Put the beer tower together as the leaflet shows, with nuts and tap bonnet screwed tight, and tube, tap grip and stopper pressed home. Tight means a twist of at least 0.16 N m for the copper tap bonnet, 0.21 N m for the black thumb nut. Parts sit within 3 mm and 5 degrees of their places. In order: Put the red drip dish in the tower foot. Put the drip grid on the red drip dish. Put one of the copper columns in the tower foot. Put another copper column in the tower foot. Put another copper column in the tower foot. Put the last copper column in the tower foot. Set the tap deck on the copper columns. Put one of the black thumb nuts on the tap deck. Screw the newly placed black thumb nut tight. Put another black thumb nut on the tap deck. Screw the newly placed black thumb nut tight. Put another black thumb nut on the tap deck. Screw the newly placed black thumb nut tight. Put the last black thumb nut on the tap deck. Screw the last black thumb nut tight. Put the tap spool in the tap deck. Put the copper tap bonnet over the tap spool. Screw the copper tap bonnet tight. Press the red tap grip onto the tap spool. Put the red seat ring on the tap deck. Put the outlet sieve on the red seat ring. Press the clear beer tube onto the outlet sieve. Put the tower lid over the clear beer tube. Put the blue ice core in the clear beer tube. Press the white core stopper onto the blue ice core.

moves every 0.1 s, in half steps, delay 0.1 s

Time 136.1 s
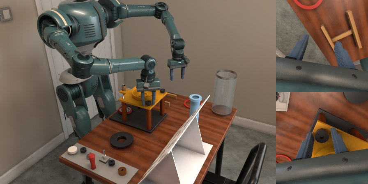C529 R504664517501600500403501477039e438598483 L550671595500600500404500472058e530581659

R500500500500376500500
R500500500500376500500
R502500499500378500500
R500498500500376500500
R500500500500376500500
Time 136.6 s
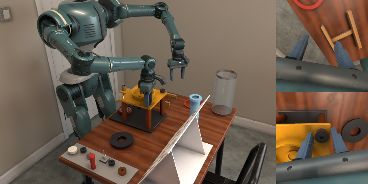C529 R504664517501600500488500401039e439594483 L550671595500600500404500472058e530581659

R500500500500376500500
R500500500500376500500
R500500500500376500500e504484500
R500500500500376500500
R500498500499378498500
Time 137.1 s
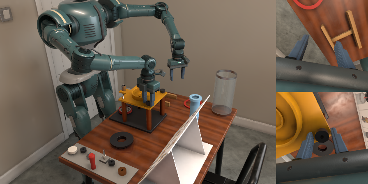C529 R504664517501600500584499447039e440591483 L550671595500600500404500472058e530581659

R500498500500376500500
R499500498500376500500
R500500500500376500500
R500500500500376500500
R500500500500376500500
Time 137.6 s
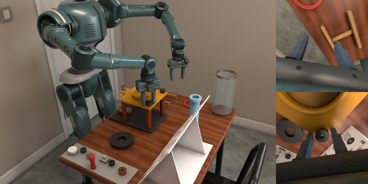C529 R504664517501600500585499552039e440589482 L550671595500600500404500472058e530581659

R500500500500402500487
R500500500500452500500
R500500500500486500500
hold
R500500500500528500500
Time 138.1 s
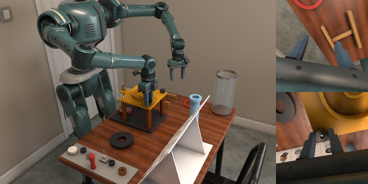C529 R504664517501600500554499584029e440589483 L550671595500600500404500472058e530581659

R500500500500576500496
R500500500500610500500
R500500500500620500500e500502500
R500500500500622500500
R500500500500622500500
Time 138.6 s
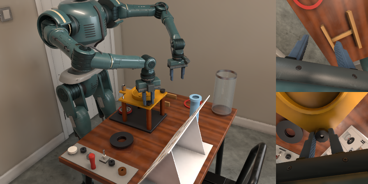C529 R504664517501600500598499521028e440590482 L550671595500600500404500472058e530581659

R500500500500624500500
R500500500500626500500
R500500500502624499500
R500500500502624499500
R500500500501624502500
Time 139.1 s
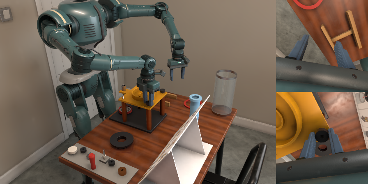C529 R504664517502600500552499415028e439593482 L550671595500600500404500472058e530581659

R500500500501624502500e501504502
R500500500500622500500
R500500500500622500500
R500500500502626499500
R502500499500624500500
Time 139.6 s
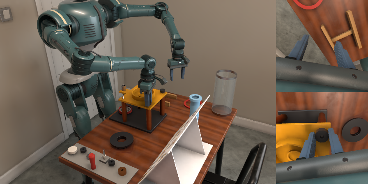C529 R504664517501600500446501416028e439595483 L550671595500600500404500472058e530581659

R502500499500622500500
R500500500500624500500
R500500500500624500500
R500500500500622500500
R500500500500622500500
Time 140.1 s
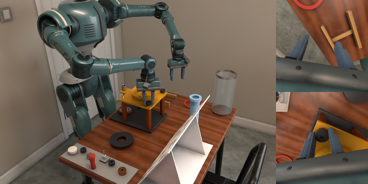C529 R505664517501600500401501512028e438599483 L550671595500600500404500472058e530581659

R500500500500624500500e497508502
R500500500500598500500
R500500500500550500500
hold
hold
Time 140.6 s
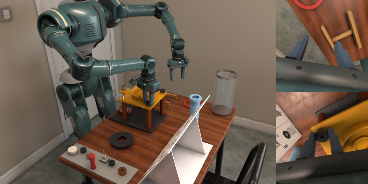C529 R505664517501600500429501571028e437601484 L550671595500600500404500472058e530581659

R500500500500500500511
hold
hold
hold
R500500500500492500500
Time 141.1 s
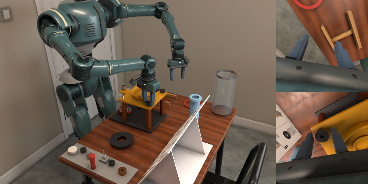C529 R505664517501600500430501571039e437601484 L550671595500600500404500472058e530581659

R500500500500450500500
R500500500500404500500
R499500498500382500500
R499500498500378500500
R500500500500378500500
